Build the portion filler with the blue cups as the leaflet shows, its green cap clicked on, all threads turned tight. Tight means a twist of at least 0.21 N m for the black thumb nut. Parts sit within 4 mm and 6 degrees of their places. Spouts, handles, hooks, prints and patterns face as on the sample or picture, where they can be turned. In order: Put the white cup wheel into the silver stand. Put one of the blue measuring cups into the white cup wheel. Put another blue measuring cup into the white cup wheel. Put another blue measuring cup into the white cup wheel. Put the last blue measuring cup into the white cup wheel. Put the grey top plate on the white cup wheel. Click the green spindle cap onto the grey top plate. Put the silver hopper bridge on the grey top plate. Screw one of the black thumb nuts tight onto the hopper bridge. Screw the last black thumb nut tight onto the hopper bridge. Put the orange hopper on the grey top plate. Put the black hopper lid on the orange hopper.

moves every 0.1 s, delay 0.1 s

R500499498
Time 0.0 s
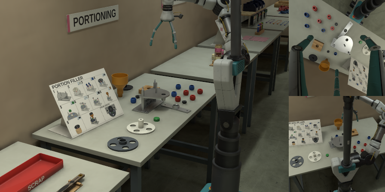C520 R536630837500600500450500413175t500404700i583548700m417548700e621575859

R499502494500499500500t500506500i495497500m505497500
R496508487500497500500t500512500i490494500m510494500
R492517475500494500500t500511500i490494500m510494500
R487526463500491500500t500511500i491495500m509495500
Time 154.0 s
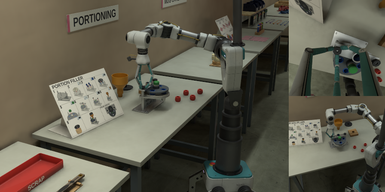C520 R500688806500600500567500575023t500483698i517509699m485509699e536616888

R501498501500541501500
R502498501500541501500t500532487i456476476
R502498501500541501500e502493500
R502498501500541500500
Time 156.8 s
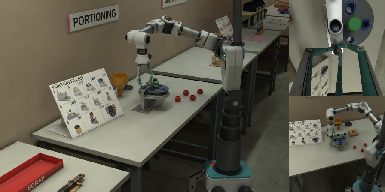C520 R499688807500600500544500410023t500485697i518498698m495520697e539608887

Rt503530488
Rt503530488
Rt503530488m522447476
R502498499500499500500t502520493i463496485m522467485
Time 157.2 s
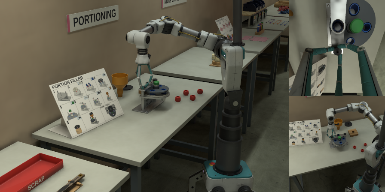C520 R500688807500600500554500416023t500484698i517499698m492518697e538609887

R502498498500496500500t500505499i491501498m504492498
R503497497500493500500t500499500i501500500m500501500
Ri501501500m499501500
Rt500499500i501501500m499501500
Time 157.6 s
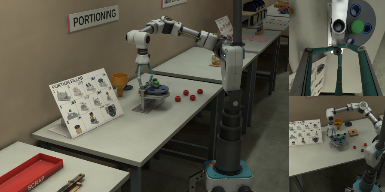C520 R500688807500600500558500419027t500482698i520499698m491519698e538609887

Rt500499500i501502500m499501500
Rt500495500i505507500m493500500
Rt500493500i504511501m490497501
Rt500493501i502509501m491495501
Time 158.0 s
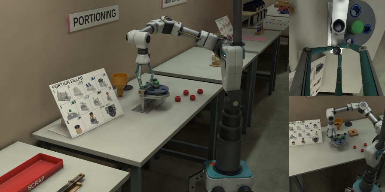C520 R500688807500600500560500420035t500477698i523504698m486519698e538609887

Rt500497501i500506501m493496501
R500492499t500494501i505506501m491501501
R500483500t500490500i510508500m488505500
R496470507501498500500t500485500i513509500m486507500
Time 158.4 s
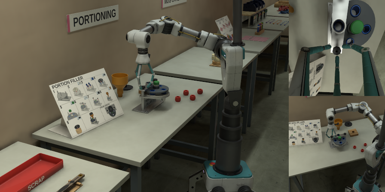C520 R500687807500600500560500420049t500469700i527514700m474516699e538609887

R490462518501496500500t500484500i514509500m485508500
R481463533500495500500t500484500i514509500m485508500
R473472546500494500500t500484500i515509500m485508500
R467483555500493500500t500484500i515509500m485508500
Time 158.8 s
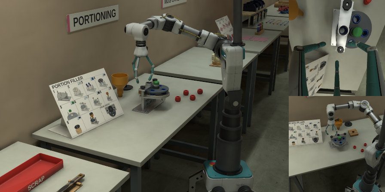C520 R496676813500600500563500422093t500447700i545526700m455527699e540605889

R465491559500493500500t500484500i515508500m485508500
R464497560500493500500t500486500i513507500m487507500
R464501560501493501500
R464504560501493501500
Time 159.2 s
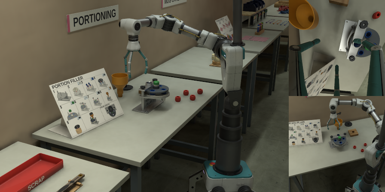C520 R485674832501600500569499427135t500426700i564537700m436537700e542607899

R465505560501493501500
R465507560501493500500e503510516
R465508560501493500500
R467512556501493500500
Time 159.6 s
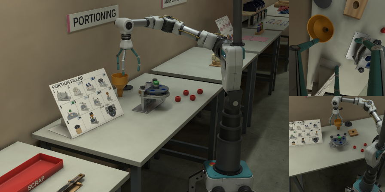C520 R471676854501600500575500434138t500425700i566538700m435538700e543611907

R470516552501494501500
R477519540501495501500
R485517526
R493513513500498501500
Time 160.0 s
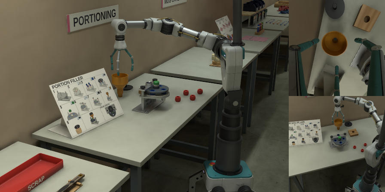C520 R462682869500600500579500439138t500425700i566538700m435538700e542615909

R498508505
R500503501
hold
R501499498
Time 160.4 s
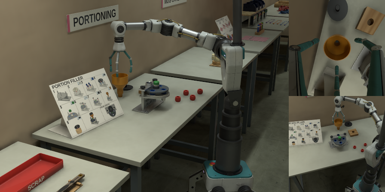C520 R461684870500600500579500439138t500425700i566538700m435538700e542616910

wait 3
R502506498t500503500i498499500m503498500
R503513498t500504500i497499500m504498500
R503521498t500504500i497499500m504498500
R502523499t500504500i497498500m504498500
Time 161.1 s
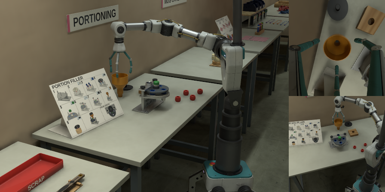C520 R461686870500600500579500439133t500427700i564537700m437536700e542617910

R502520499t500504500i497498500m504498500
R501514499t500504500i497498500m504498500
R502508499t500504500i497498500m504498500
Rt500504500i497498500m504497500
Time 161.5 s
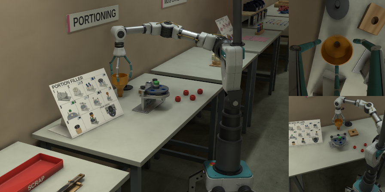C520 R462693870500600500579500439124t500432700i560535700m442534700e542620911

Rt500504500i496498500m504497500
Rt500504500i496498500m504497500
Rt500505500i496498500m504498500
Rt500505500i496498500m504498500
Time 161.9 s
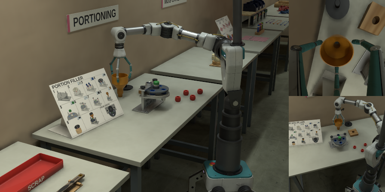C520 R462694870500600500579500439112t500438700i556532700m447530700e542621911

Rt500505500i496498500m505498500
Rt500499500i496498500m500499500
Rt500501500i499499500m502499500
Rt500508500i491495500m510494500
R501498499t500516499i483490499m519489499
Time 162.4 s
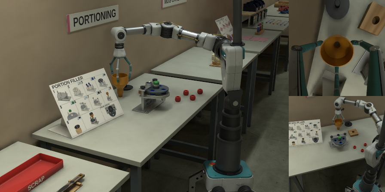C520 R462694870500600500579500439106t500441700i552530700m449529699e542621911

Rt500519499i477487499m524486498
hold
Rt500517499
R503493498500498500500i478487498
R505484495500496500500
R512473488500491500500
R522463479500485500500
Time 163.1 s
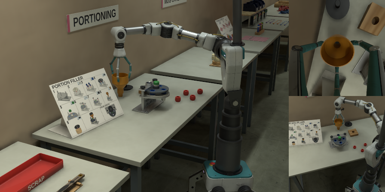C520 R462692869500600500581500441103t500443699i551530700m450529700e542619911

R532457470500480500500
R538454465500477499500
R541454462500476499500
R542455460500475499500
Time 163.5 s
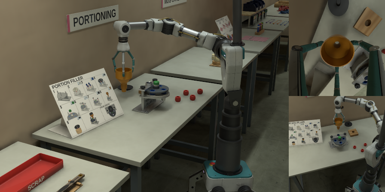C520 R470681862500600500590500457103t500443699i551530700m450529700e544614912

R542455460500474499500
R542456460500474500500e506476492
R542456460500475500500
R543457459500475500500
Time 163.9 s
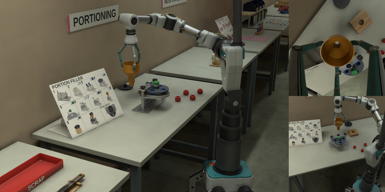C520 R483667850500600500599500484103t500443699i551530700m450529700e546606911

R544458459500475499500
R544460458500475499500
R544468459500475499500
R544479459500476499500
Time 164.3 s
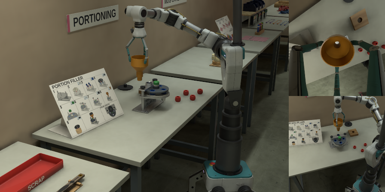C520 R496654837500600500599500512103t500443699i551530700m450529700e548599907

R537494466500479500500
R525506477500485500500
R512511488500491500500
R505510495
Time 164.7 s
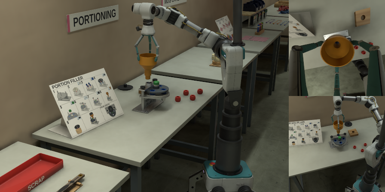C520 R509650825500600501593500536103t500443699i551530700m450529700e547597902

hold
hold
Ri477488498
hold
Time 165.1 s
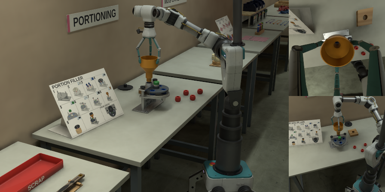C520 R509653824500600501592500539103t500443699i551530700m450529700e547598902

hold
R501500499
R501502499
R501505499
R501506499
R501506499
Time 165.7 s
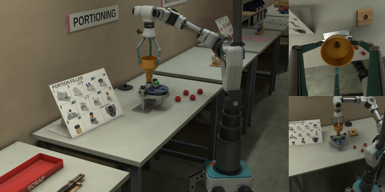C520 R509653824500600501592500538103t500444699i551530700m450529700e547598903

R501506499
R502506499
R502507499
R502507499
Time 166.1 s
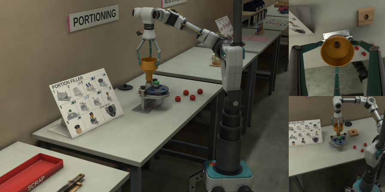C520 R509656824500600501592500538103t500444699i551530700m450529700e546599903

R501507499
R501506499
R501506499
R501506499
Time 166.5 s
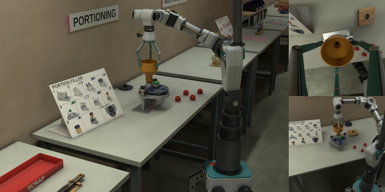C520 R509659825500600501592500538103t500444699i551530700m450529700e546600904

R502506499
R502505498
R502503498
hold
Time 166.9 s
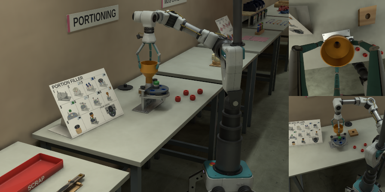C520 R509661825500600501592500538103t500444699i551530700m450529700e546601904

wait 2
R501500500t500509500i488493500m513493500
R501499500t500501500i499499500m501499500
Rt500499500i501500500m499500500
Rt500499500i501501500m499500500
R502499499t500498500i501501500m499501500
Rt500498500i502501500m498501500
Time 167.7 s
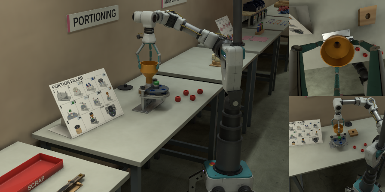C520 R509661825500600501592500538108t500441699i553532700m448530700e546601904

Rt500494500i504502500m496502500
Ri503501500
Rt500497500i501500500
R501493499t500508500i495496500m506496500
R501483499t500513500i490494500m510494500
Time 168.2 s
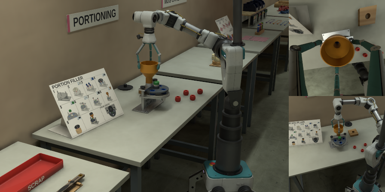C520 R510661825500600501592500538116t500436699i556533700m445532700e546601904

R500468501499503500500t500513500i490494500m510494500
R498455506499509500500t500502500i496498500m504498500e509481498
R493453517499515500500t500508500i487492500m513492500e512480504
R487463533500520500500t500515499i479487499m522487498
